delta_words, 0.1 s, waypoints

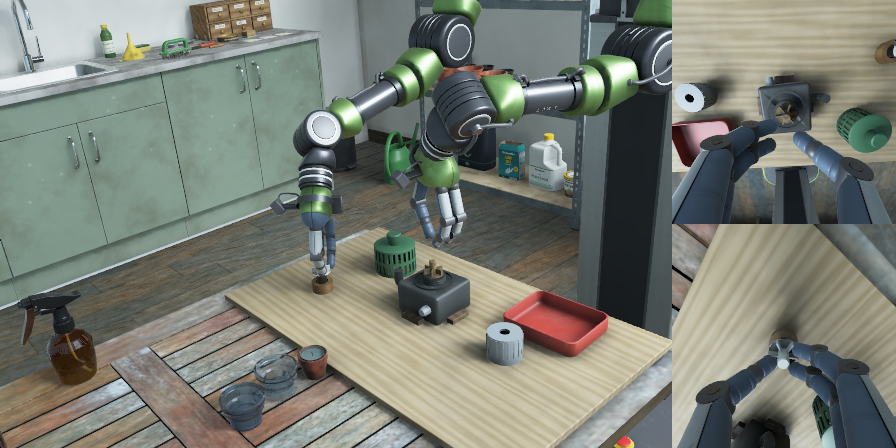R -77 554 1092, 0 100 0, 15 0 99, 14, tips 0 -16 145, 12 18 147, -12 12 147. L 121 467 995, -2 100 -1, -50 0 86, 17, tips 0 19 146, 12 -16 147, -12 -15 147. Camera 1381, -4 40 92, 100 10 0

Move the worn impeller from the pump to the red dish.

R near 1 close 13t500509496i500491497m500492497 L left 2 down 26 away 2 cw 1 open 16t500507500i500492500m500491500
